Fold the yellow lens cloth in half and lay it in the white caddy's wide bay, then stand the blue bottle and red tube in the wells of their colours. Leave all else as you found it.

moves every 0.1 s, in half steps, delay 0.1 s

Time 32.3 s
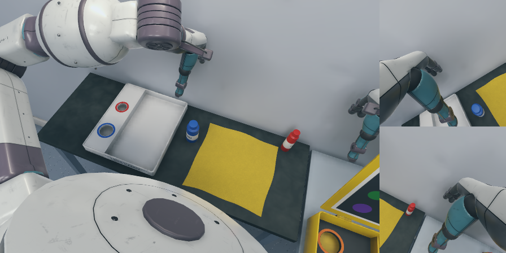C556 R611623333499600500540500592119t521486652i530630654m506630655e637553200 L507623378500600500461500408119t522514652i530370654m506370654e389605367

hold
B499501500
B496505499
B493511499
B489517498
B486521498
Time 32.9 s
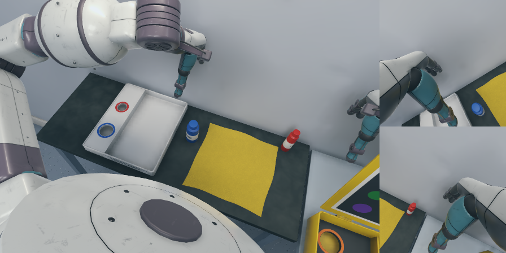C556 R609623332499600500540500592119t521486652i530630654m506630655e633553198 L505623377499600500461500408119t522514652i530370654m506370654e385605366

B482526498
B479530497
B477533497
B476536496
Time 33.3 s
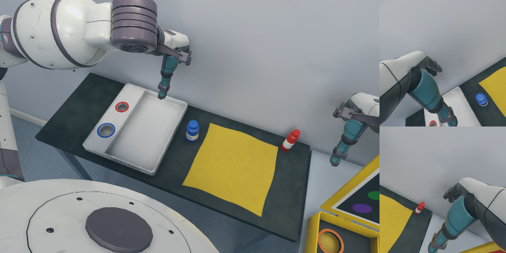C556 R596623329499600500541500591119t521486652i530630654m506630655e619553194 L493623375500600500460500408119t522514652i530370654m506370654e372605364

B475538496
B474539496
B473539497
B473539497
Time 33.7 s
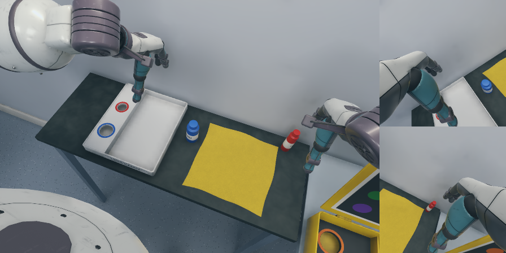C556 R579623324499600500542500591119t521486652i530630654m506630655e600553189 L476623371500600500459500409119t522514652i530370654m506370654e355605362

B474537496
B476535496
B478532496
B480529497
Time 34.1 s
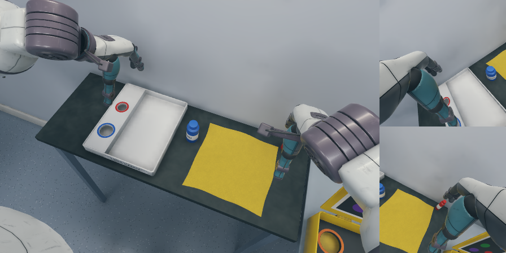C556 R562623319500600500543500590119t521486652i530630654m506630655e582553185 L459622367500600500459500409119t522514652i530370654m506370654e339605360

B483525498
B486521498
B490516498
B493510499
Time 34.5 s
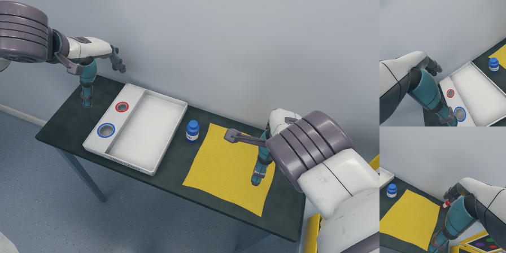C556 R551623317500600500543500590119t521486652i530630654m506630655e571553182 L448622365500600500458500409119t522514652i530370654m506370654e329605359

hold
hold
hold
hold
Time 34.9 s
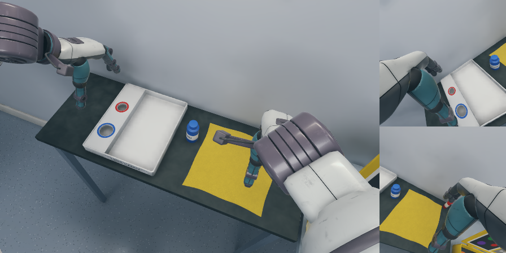C556 R549623316499600500543500590119t521486652i530630654m506630655e570553182 L447623365500600500458500409119t522514652i530370654m506370654e328605358

hold
hold
hold
R504500498
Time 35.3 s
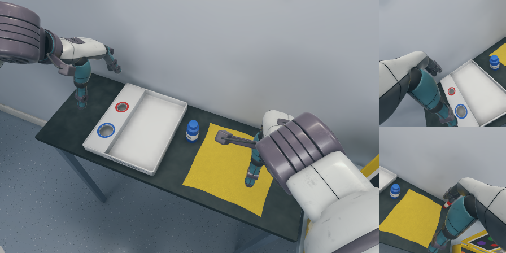C556 R549623316499600500543500590119t521486652i530630654m506630655e570553182 L447623365500600500458500409119t522514652i530370654m506370654e328605358

R505500497
R508500493
R510498490
R516498487e499504485
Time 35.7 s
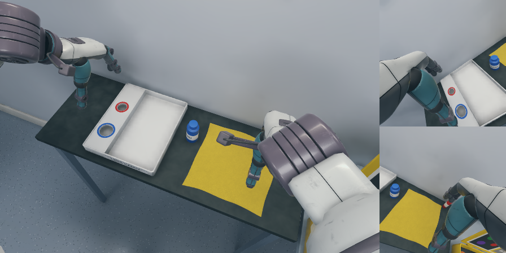C556 R550623315499600500543500590119t521486652i530630654m506630655e571555180 L447623365500600500458500409119t522514652i530370654m506370654e328605358

R519498485e497504481
R522498481e498508479
R524498478498502501500
R526498477
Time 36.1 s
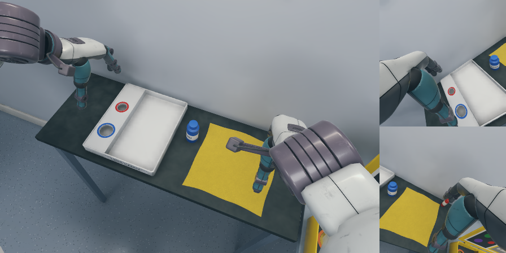C556 R554623312499600500543500590119t521486652i530630654m506630655e571557175 L447623365500600500458500409119t522514652i530370654m506370654e328605358

R528500476498500501500e503518471
R529502473e501518468
R530502470498498501500e500522466
R530502468e503528467
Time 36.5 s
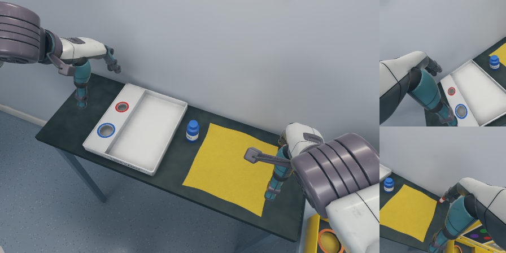C556 R560623307498600500544501590119t521486652i530630654m506630655e572562169 L447623365500600500458500409119t522514652i530370654m506370654e328605358

R530504468498498501500e504530466
R530506468499496503500e504532466
R528510467497496504500e504536466
R526510468497496504500e505540468
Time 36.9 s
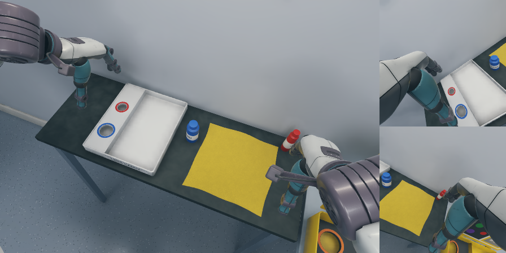C556 R566624300496600499541502591119t521486652i530630654m506630655e573569161 L447623365500600500458500409119t522514652i530370654m506370654e328605358

R524512469497494504500e506542469
R523516472498492505500e507544471
R519520472498490505500e508548473
R516522475498490505500e510550476
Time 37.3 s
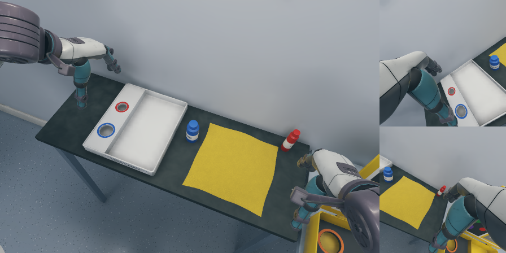C556 R571627294493600498537504593119t521486652i530630654m506630655e574579155 L447623365500600500458500409119t522514652i530370654m506370654e328605358

R511522478500488504500e510552481
R508522482501486506500e511556483
R503524485499484507500e513558486
R501526488499482507500e514556497
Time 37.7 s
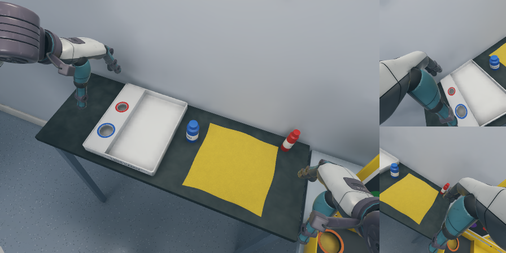C556 R573631290489599498528505596119t521486652i530630654m506630655e577591151 L447623365500600500458500409119t522514652i530370654m506370654e328605358

R497528495500480504500e515556503
R495526498500480504500e516558505
R488526502501478506500e517560511
R485526506503476505500e517560516
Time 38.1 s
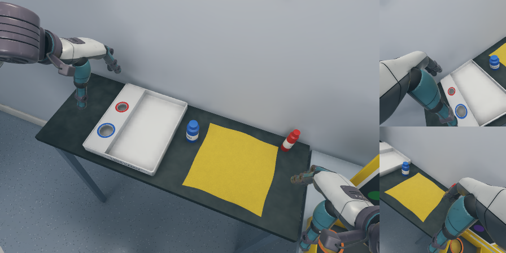C556 R572636288486599497516505599119t521486652i530630654m506630655e579599152 L447623365500600500458500409119t522514652i530370654m506370654e328605358

R481524510503476505500e519558522
R478522514502474504500e520552528
R475522518504472503500e520550528
R473520521504472503500
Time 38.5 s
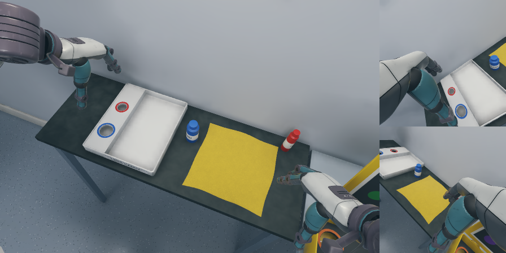C556 R567641291484599496495503600119t521486652i530630654m506630655e583613157 L447622365500600500458500409119t522514652i530370654m506370654e328605358

R471516522503472501500
R468514524503472501500
R466512525504470500500
R464510526504470500500
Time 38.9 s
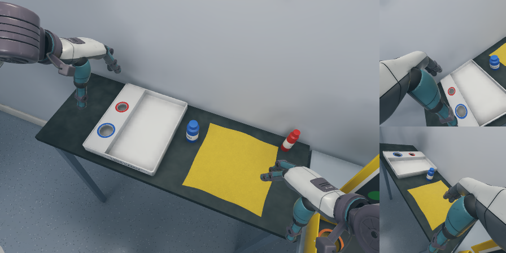C556 R561645295484599496475500597119t521486652i530630654m506630655e587622166 L447623365500600500458500409119t522514652i530370654m506370654e328605359

R464508526504470500500e516518546
R464504526505470497500e514498538
R462502527505468497500e513492545
R457502530505466497500e514502556
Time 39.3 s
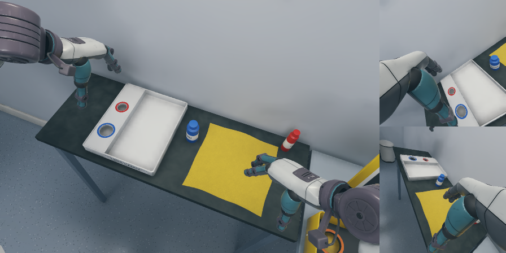C556 R555646300486599496458498591119t521486652i530630654m506630655e590625174 L447623365500600500458500409119t522514652i530370654m506370654e328605359

R460500531504468495500e514506551
R465502523504474495500e510506544
R467498522504474495500e509498543
R469496519504476495500e507494539
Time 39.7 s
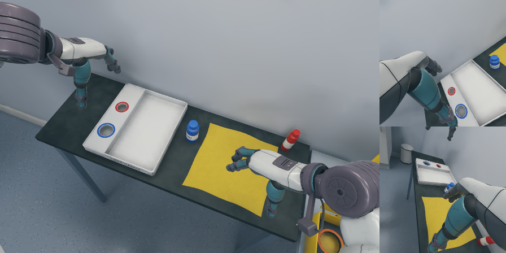C556 R547646306490599497439496579119t521486652i530630654m506630655e592625184 L447623365500600500458500409119t522514652i530370654m506370654e328605359

R471496518504476495500e507492537
R473498517503478496500e506496540
R475496516503480496500e504492541
R476496515503482496500e504490532
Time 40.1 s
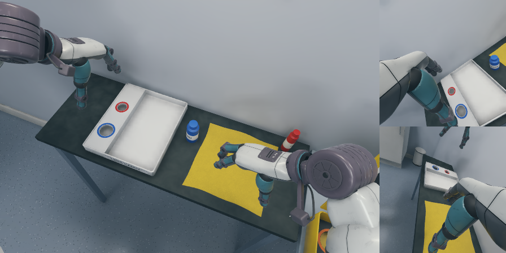C556 R541645309494600498426497567119t521486652i530630654m506630655e593624193 L447623365500600500458500409119t522514652i530370654m506370654e328605359

R478494514503482496500e504486528
R481496510502484495500e503490530
R482496509502486495500e502490529
R484496509503488496500e501490520
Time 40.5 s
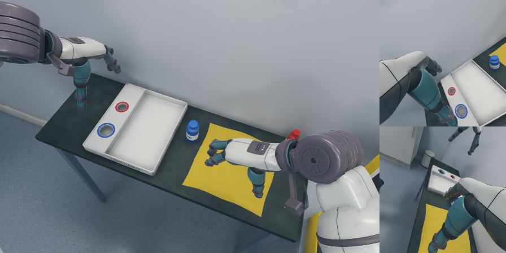C556 R537645312497600499418499558119t521486652i530630654m506630655e594622198 L447623365500600500458500409119t522514652i530370654m506370654e328605359

R486496508501490497500e501488515
R489498506501492497500e501492511
R493498504502492499500e500494509
R495498503502494499500
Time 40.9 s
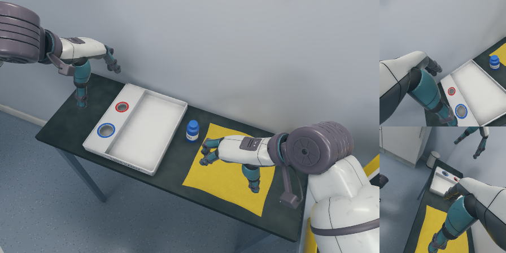C556 R534644314500600500415500552119t521486652i530630654m506630655e594619201 L447622365500600500458500409119t522514652i530370654m506370654e328605358

hold
R498500501
hold
hold
R501502502t500503501i500497501m500497500 L511504499500504500500t500497501i500503501m500503500
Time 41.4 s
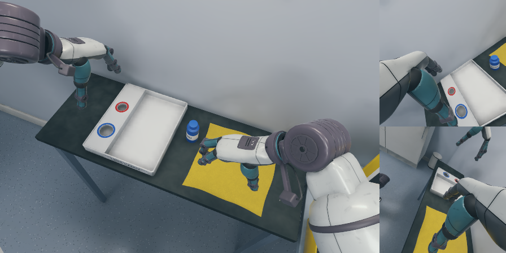C556 R534644314500600500414500550119t521486652i530630654m506630655e594619202 L447623365500600500458500409119t522514652i530370654m506370654e328605358

R502504504500498500500t500506501i500493501m500493500 L524510498500510500500t500494501i500507501m500507500
R503508505t500510501i500490501m500490500 L542518498500516500500t500490501i500510501m500510500
R503510505500498500500t500511501i500490500m500489500 L558524498500522500500t500489501i500510500m500511500
R504512507500498500500t500511500i500491500m500489500 L577530495500530500500t500489500i500509500m500511500
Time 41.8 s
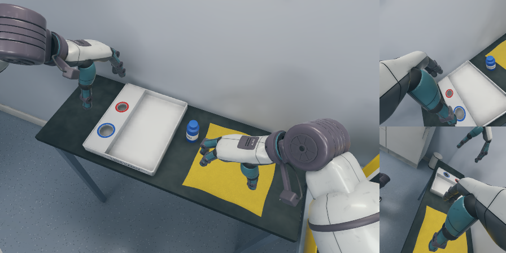C556 R534645314500600500413500550110t522493653i530622655m506624654e594620203 L451624365500600500452500412110t522507653i530378655m506376654e331606360

R507514508500496500500t500511500i500490500m500489500 L593536495499536498500t500489500i500510500m500511500e558518523
R508518511500496500500t500510500i500489500m500489500 L608544494499542498500t500490500i500511500m500511500
R508520511500496500500t500510500i500489500m500489500 L619548493501546497500t500490500i500511500m500511500
R508520511500496500500t500511500i500490500m500489500 L625550492501550497500t500489500i500510500m500511500
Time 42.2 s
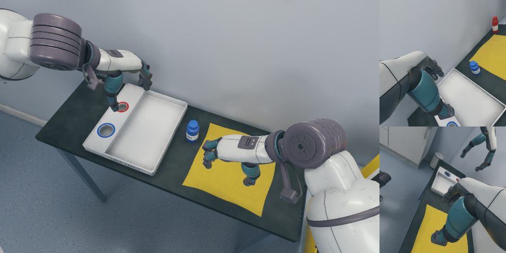C556 R535648316500600500412500547080t522507653i530608655m506608654e594621205 L473632364499600500429499429080t522493653i530392655m506392654e348611366

R508522511500496500500t500502500i500499500m500499500 L628550493501550497500t500497500i500501500m500501500e591538521
R507520512500496500500t500513499i500492499m500496499 L626550493500550496500t500487499i500508499m500504499e597536516
R507520512500496500500t500499500i500498500m500498500 L625550492498548496500t500501500i500502500m500502500e595536512
R506520511500494500500t500502500i500497500m500496500 L626552493498548496500t500498500i500503500m500504500e604540508
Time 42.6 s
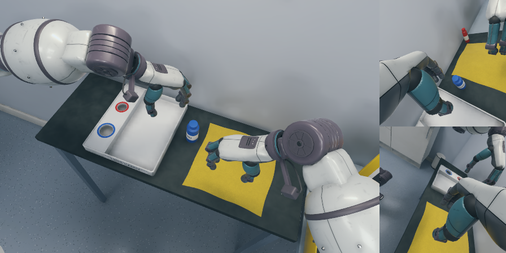C556 R537652319500600500411500545062t522518653i530599654m506602654e594623207 L498643362499600500409499458062t522482653i530401654m506398654e368619370

R507522510t500507499i500494500m500496500 L626552493501550497500t500493499i500506500m500504500e610540502
R508526511500496500500t500501500i500499500m500499500 L625554492501548497500t500499500i500501500m500501500e607542497
R508532511500496500500i500501500 L621558492500546496500i500499500e611542490
R507542510 L617566494500542496500
